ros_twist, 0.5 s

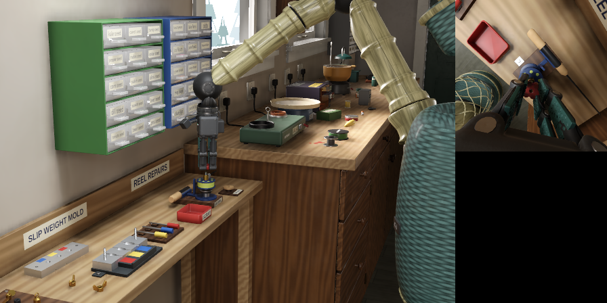R 688 -393 129, 1 -1 -100, 20 -98 1, 21. Camera 535 1450 606, 5 -97 -23, -100 -5 1

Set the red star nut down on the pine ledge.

twist: {linear: {x: -0.131, y: -0.044, z: -0.058}, angular: {x: 0.00, y: 0.00, z: -0.44}}
gripper: {position: 0.000}
